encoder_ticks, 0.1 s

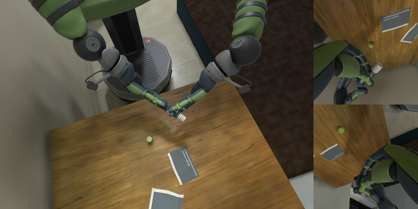R joints -26 48 -14 100 73 16 98, 739 53 244, 77 59 -24, -35 8 -93, 27, tips 15 20 147, 23 63 144, 6 60 144. L joints 41 79 71 76 137 -54 -54, 769 82 235, 27 -96 1, 18 6 98, 20, tips 15 -26 147, 24 -61 144, 6 -61 145. Torso joints 518. Camera 934 27 720, -38 2 -93, 30 95 -10
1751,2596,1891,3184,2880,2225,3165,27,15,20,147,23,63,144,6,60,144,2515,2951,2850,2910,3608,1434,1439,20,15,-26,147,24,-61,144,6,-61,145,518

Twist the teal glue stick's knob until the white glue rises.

1751,2597,1891,3184,2879,2225,3164,24,15,19,147,23,64,144,6,53,144,2515,2950,2850,2910,3608,1434,1439,5,17,-56,144,20,-39,135,6,-48,139,518
